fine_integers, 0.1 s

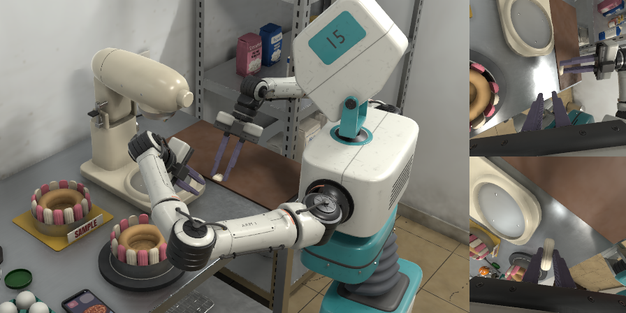R 434 -19 106, 10 53 -84, -94 -21 -25, 24. L 410 148 176, -13 -65 -75, -15 -73 67, 20. Camera -344 1414 1204, 38 -75 -54, -88 -47 3
43431,-1891,10642,-20913,15626,3297,2450,41024,14833,17617,24034,-2376,-934,1993

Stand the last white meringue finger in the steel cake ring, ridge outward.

41681,3371,11246,-18226,17173,4907,2394,41025,14833,17675,24039,-2353,-949,1993
